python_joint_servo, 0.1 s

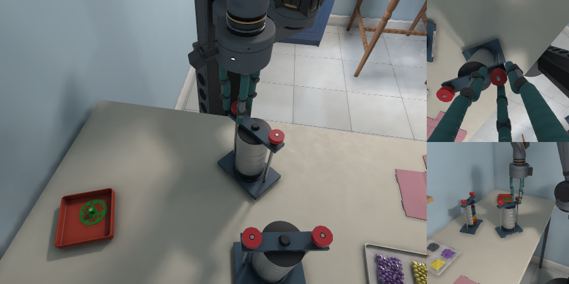R joints 6 58 11 118 -17 60 159, 344 -278 215, -1 0 -100, -85 -52 1, 42. Torso joints 796. Base. Camera 668 -539 657, -50 30 -81, 54 84 -2
arm.servo_j([0.104, 1.005, 0.186, 2.063, -0.290, 1.047, 2.776])
arm.gripper.move(0.042)
torso.move(0.796)
base.move(0.000, 0.000, 0.000)

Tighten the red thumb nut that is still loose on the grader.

arm.servo_j([0.105, 1.003, 0.185, 2.058, -0.292, 1.054, 2.778])
